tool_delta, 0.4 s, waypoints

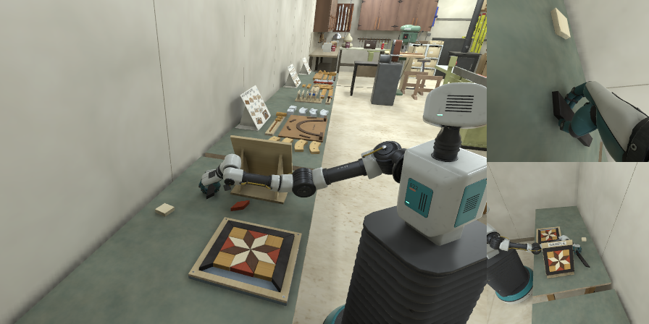R -145 726 1192, 0 89 47, -100 0 -1, 30, tips 15 25 124, 24 70 126, 6 70 125, -10 40 62, -21 39 56. Base. Camera 745, 1 43 90, 100 -1 0

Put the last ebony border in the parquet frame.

R504500499500500500485t501510498i500494499m500496499r500500496l500501497 B500500500
